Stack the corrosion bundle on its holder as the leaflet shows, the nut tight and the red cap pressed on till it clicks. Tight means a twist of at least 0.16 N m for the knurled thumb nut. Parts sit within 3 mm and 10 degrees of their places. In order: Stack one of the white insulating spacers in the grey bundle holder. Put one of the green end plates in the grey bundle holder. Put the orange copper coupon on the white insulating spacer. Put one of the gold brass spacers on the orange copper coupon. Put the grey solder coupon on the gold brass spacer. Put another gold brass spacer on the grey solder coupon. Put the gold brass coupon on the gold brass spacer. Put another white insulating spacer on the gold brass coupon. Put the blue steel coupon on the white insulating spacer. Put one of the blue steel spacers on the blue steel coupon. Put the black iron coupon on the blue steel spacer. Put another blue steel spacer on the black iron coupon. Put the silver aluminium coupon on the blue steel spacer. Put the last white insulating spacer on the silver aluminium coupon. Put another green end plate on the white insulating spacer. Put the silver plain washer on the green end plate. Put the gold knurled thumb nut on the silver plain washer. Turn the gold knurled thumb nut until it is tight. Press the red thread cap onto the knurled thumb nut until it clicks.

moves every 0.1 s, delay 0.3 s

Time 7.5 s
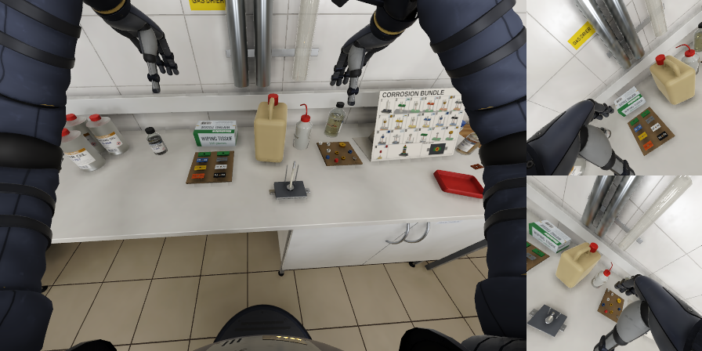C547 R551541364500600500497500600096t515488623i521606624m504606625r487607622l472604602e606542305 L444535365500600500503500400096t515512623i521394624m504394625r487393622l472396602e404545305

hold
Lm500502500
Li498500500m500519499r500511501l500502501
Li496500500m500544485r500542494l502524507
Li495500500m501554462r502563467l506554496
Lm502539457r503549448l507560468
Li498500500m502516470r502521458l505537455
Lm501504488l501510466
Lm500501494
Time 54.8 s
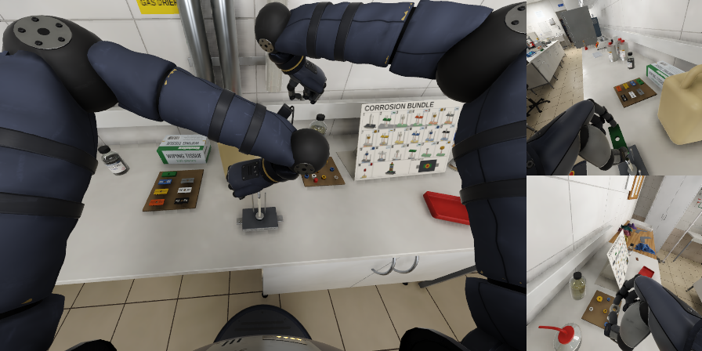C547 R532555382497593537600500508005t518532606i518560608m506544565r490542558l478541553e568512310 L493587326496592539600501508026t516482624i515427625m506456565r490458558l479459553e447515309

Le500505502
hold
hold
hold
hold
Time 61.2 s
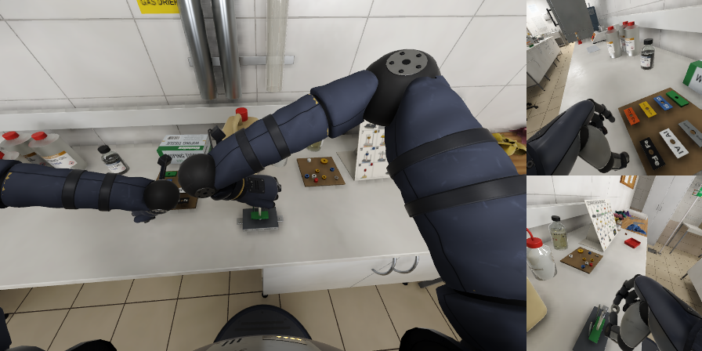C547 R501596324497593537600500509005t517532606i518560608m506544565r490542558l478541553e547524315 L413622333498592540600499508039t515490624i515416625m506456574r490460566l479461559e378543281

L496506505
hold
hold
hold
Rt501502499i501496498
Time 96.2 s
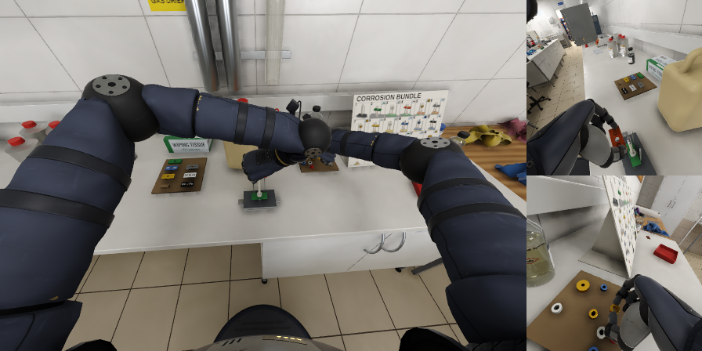C547 R564627398497593538600500508004t517532607i518560608m507544565r490542558l479541553e585557316 L498591343497592539600500508020t515479625i515432626m506455565r490459559l479459553e450530314

L498501510501500493500e491492498
L498502506500500494500e492493498
L499502503500500496500e494494498
Le497497499
hold
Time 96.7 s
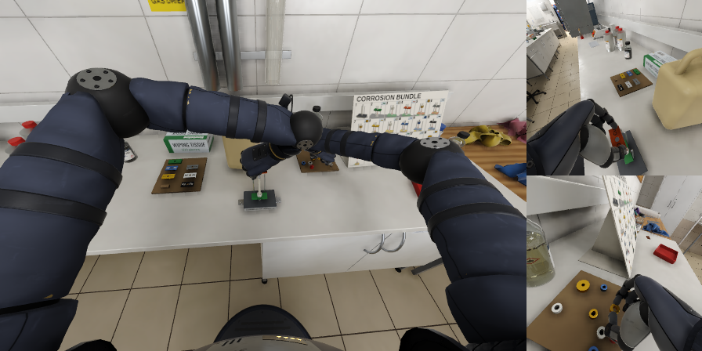C547 R564627398497593538600500508004t517532607i518560608m507544565r490542558l479541553e585557316 L498592348507591540599489508020t515479625i515432626m506455565r490459559l479459553e446527314

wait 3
L499500500
L499501500
L500503500
L500504499
L500504499
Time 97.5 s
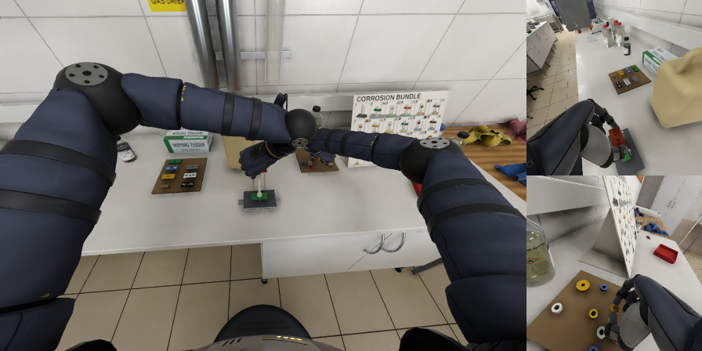C547 R564627398497593538600500508004t517532607i518560608m507544565r490542558l479541553e585557316 L497592348509591540599487508020t515479625i515432626m506455565r490459559l479459553e445526313

L500505500
L500507500
L500509500
L499512499
L499514499
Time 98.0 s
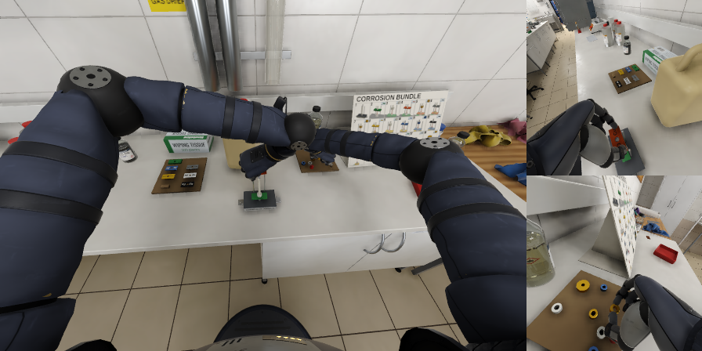C547 R564627398497593538600500508004t517532607i518560608m507544565r490542558l479541553e585557316 L497594348509591540599487508020t515479625i515432626m506455565r490459559l479459553e446527314

L500515500500500501500
L501517500500500503500
L502522500500500506500
L503528500499500509500e518530505
L503529500499500508500e511539505
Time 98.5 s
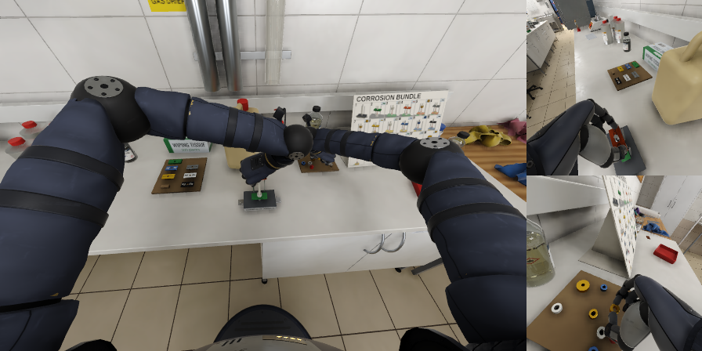C547 R564627398497593538600500508004t517532607i518560608m507544565r490542558l479541553e585557316 L497601348508591540599487508020t516479625i515432626m506455565r490459559l479459553e447531315

L502529500500500505500e506539503
Re499500501 L500524500e501534502
Re499496500 L500518499e498528501
L500511499500500500500e498519500
L500508499i500506498e497514499
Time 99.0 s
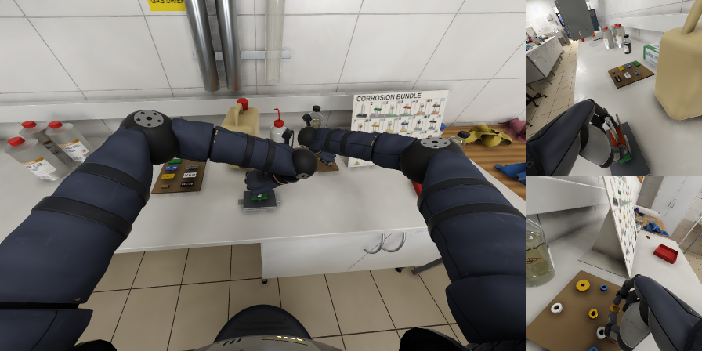C547 R564626398497593538600500508004t517532607i518560608m507544565r490542558l479541553e585556316 L498616348497592539600500508020t516479625i515432626m506455565r490459559l479459553e453549317

L500503500t500497499i500501499m500500502r500500501l500500501
Lt499505500i500492500m500501505r500501504l500500503
Lt499510500i500486500m500499505l500501503
Lt500511500i500487500m500501506
Lt500507500r500500502l500500502
